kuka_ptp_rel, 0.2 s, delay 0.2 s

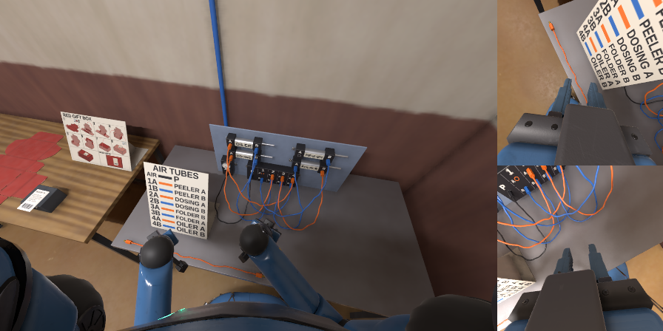R joints -49 -8 126 -32 -108 66, 366 -62 1025, 44 -26 -86, -51 -86 0, 31. L joints 7 -33 143 -19 -85 36, 306 316 1024, 36 36 -86, 71 -70 0, 31. Torso joints 802. Base. Camera 105 4 1722, 63 3 -78, 4 -100 0

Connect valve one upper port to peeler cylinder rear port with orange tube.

R: PTP_REL {A1 0.01, A2 0.05, A3 -0.06, A4 0.00, A5 0.00, A6 -0.01}
L: PTP_REL {A1 0.08, A2 0.06, A3 -0.05, A4 0.04, A5 0.00, A6 -0.08}
SET_base({forward -4.7, left 1.5, turn_left 1.25})
